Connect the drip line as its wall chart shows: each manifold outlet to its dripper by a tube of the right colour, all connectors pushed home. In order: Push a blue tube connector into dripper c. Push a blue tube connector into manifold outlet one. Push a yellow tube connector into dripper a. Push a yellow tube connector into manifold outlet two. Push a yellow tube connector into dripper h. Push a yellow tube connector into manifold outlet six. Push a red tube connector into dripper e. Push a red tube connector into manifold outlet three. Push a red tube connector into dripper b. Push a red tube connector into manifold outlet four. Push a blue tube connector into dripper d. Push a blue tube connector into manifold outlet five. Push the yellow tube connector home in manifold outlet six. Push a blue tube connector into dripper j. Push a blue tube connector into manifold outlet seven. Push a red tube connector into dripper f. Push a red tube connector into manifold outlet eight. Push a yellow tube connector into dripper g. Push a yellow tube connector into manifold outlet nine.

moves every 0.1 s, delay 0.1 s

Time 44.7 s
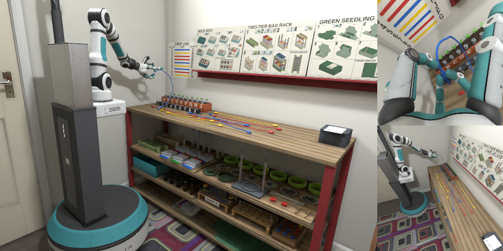C516 R430526726577534555475594477023t500481632i611464631m511516633r488516633l387463629e373447606

R468479472500503499500
R468479472500503499500
R469479474500504499500
R471481475499505500500
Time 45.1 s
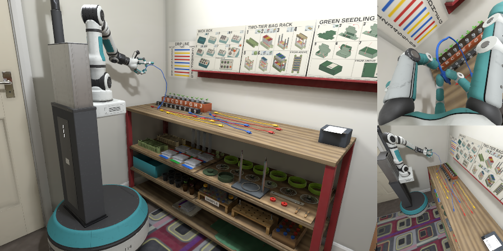C516 R418518716579532552476595478023t500481633i611464631m511516633r488516633l387463629e372447594

R477485479498505500500
R485489485498504500500
R492493492498503500500
R497497496m474491478
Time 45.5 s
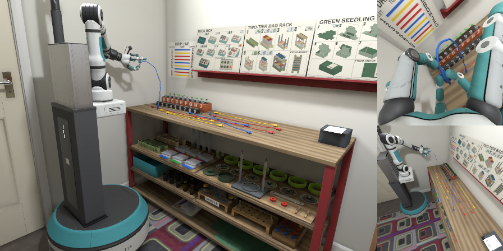C516 R408512709582534546474594477023t500481633i611464631m511516633r488516633l387463629e374447586

hold
hold
Rr527502488
R500500498502500500500
R499501499503499499500
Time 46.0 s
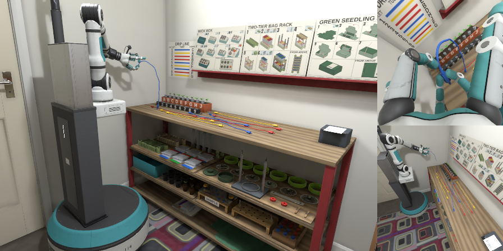C516 R408512708582534545474594477023t500481633i611464631m511516633r488516633l387463629e374447586

R498501499505499497500
R498501500507499496500
R497501500508499496500
R496502500508499496500
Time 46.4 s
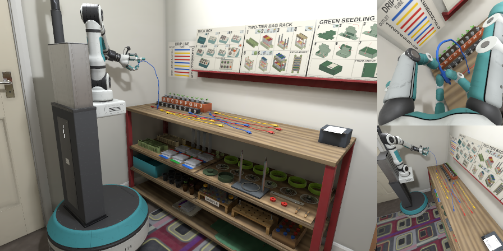C516 R407512709583526549479597484023t500481633i611464631m511516633r488516633l387463629e374447588

R496502500509499495500
R497502500509499495500m474490478
R497502499508499496500
R497502499507499496500
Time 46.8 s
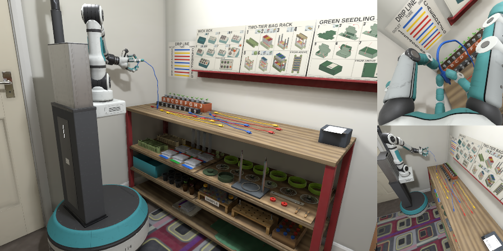C516 R405512710584514553486599497023t500481633i611464631m511516633r488516633l387463629e373447592

R498502499506499497500t500501499
R499501499504499498500
R500500499502500499500
hold
